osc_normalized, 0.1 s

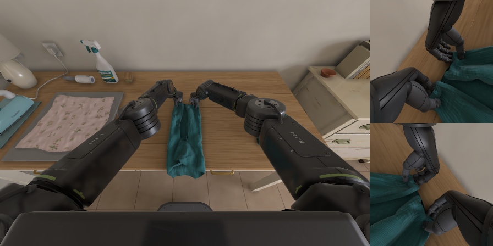R 680 -59 814, -7 -3 -100, 92 38 -7, 12, tips 12 23 105, 18 48 106, 3 47 105, -11 45 103, -23 47 92. L 690 39 814, -5 3 -100, -87 49 6, 12, tips 12 -23 105, 18 -48 106, 3 -47 106, -10 -47 102, -24 -48 92. Base. Head 0 54. Camera 125 0 1403, 58 0 -81, 0 -100 0

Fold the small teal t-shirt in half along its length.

[0.000, 0.000, 0.000, 0.000, 0.000, 0.000, 1.00, 0.000, 0.010, 0.001, 0.000, -0.016, -0.002, 0.000, -0.009, 0.001, 0.000, -0.012, 0.000, 0.001, -0.012, 0.000, 0.000, 0.000, 0.000, 0.000, 0.000, 0.000, 1.00, 0.000, 0.000, 0.000, 0.000, 0.014, -0.002, 0.000, 0.013, -0.003, 0.000, 0.010, 0.000, 0.003, 0.012, 0.000, 0.000, 0.000, 0.000, 0.000, 0.000]
